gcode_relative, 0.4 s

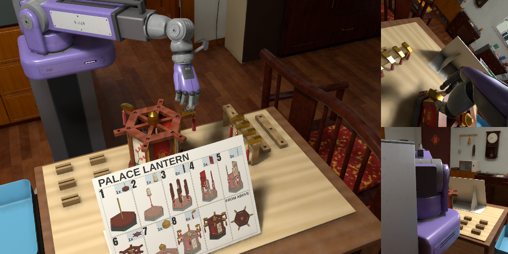R 556 344 1045, -18 -11 -98, 98 -1 -18, 25, tips 15 28 123, 23 68 123, 4 69 122, -9 31 78, -18 32 70. Base. Camera 1522 -26 1803, -72 28 -64, 37 93 -1

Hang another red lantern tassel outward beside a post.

G91 G1 X-5.3 Y68.2 Z-6.1 A1.2 B-2.8 C-0.1 S28.1
M100 (thumb) -0.1 1.5 0.0
M100 (index) -0.1 -1.8 0.0
M100 (middle) 1.3 -2.0 0.0
